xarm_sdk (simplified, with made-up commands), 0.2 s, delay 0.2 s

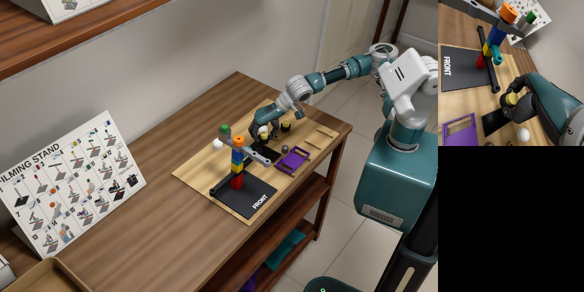R 485 -154 132, 1 -1 -100, 81 58 0, 32, tips 15 24 124, 24 71 125, 6 71 125, -10 43 56, -22 42 51. Base. Camera 53 933 1179, 36 -63 -69, -87 -50 1
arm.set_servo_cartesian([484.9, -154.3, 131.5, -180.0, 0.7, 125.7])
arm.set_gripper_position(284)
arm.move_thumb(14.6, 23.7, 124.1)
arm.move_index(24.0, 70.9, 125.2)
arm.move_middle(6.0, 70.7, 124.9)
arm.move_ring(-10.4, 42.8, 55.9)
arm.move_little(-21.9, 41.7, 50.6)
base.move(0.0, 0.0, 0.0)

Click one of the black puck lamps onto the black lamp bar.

arm.set_servo_cartesian([482.8, -113.6, 141.9, -180.0, 0.4, 124.7])
arm.set_gripper_position(152)
arm.move_thumb(17.1, 51.2, 115.1)
arm.move_index(22.1, 55.8, 121.1)
arm.move_middle(5.8, 56.7, 119.9)
arm.move_ring(-10.7, 43.1, 55.8)
arm.move_little(-21.2, 40.9, 51.3)
base.move(-0.2, 0.0, 0.0)
